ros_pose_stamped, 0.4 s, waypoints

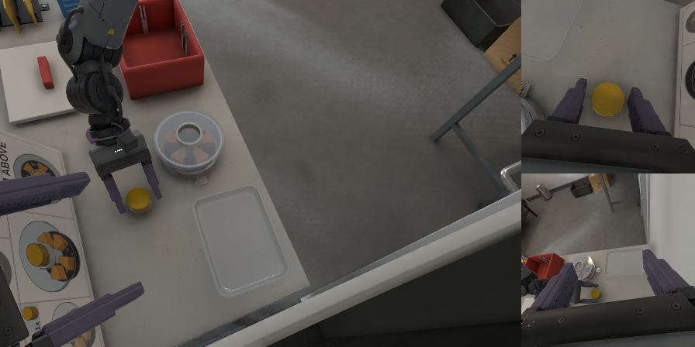R 375 106 1193, -22 81 -55, 97 15 -17, 94. L 192 139 840, 69 6 -72, 9 -100 0, 60. Camera 485 156 1497, -36 31 -88, 39 91 16
right_pose: {position: {x: 0.3747, y: 0.1058, z: 1.1929}, orientation: {x: -0.600, y: -0.642, z: -0.250, w: 0.406}}
right_gripper: {position: 0.0940}
left_pose: {position: {x: 0.1916, y: 0.1387, z: 0.8397}, orientation: {x: -0.926, y: -0.042, z: -0.375, w: 0.017}}
left_gripper: {position: 0.0601}

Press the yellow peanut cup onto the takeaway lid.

right_pose: {position: {x: 0.3747, y: 0.1057, z: 1.1929}, orientation: {x: -0.600, y: -0.642, z: -0.250, w: 0.406}}
left_pose: {position: {x: 0.1916, y: 0.1387, z: 0.8397}, orientation: {x: -0.926, y: -0.041, z: -0.375, w: 0.018}}
left_gripper: {position: 0.0351}
